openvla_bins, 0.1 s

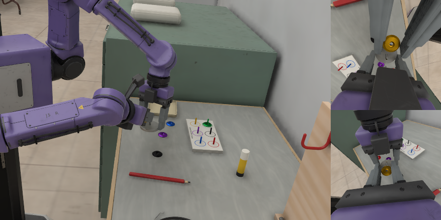R -62 15 999, 35 10 93, 88 29 -37, 31. L -43 37 1062, -16 92 36, -88 -29 36, 59. Camera 1451, 11 -89 -45

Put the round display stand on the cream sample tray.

130 127 131 128 128 128 1 128 128 128 128 128 128 133
